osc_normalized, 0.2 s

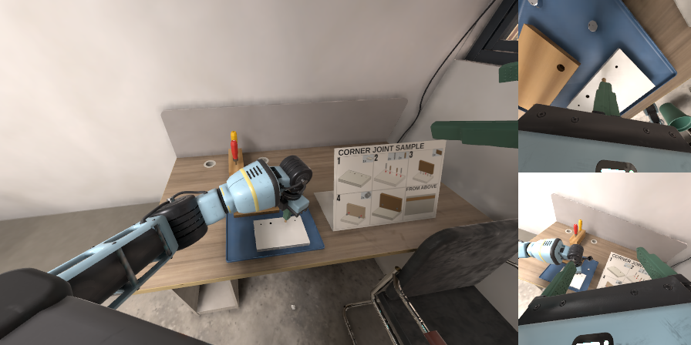R 461 -189 509, 78 48 -40, 63 -66 42, 110. L 567 9 61, 1 1 -100, -65 -76 -1, 0. Base. Camera 192 20 579, 73 18 -66, 23 -97 0

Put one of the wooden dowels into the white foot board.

[0.000, 0.000, 0.000, 0.000, 0.000, 0.000, -1.00, 0.006, 0.001, -0.037, 0.000, 0.000, 0.000, 0.99, 0.000, 0.000, 0.000]
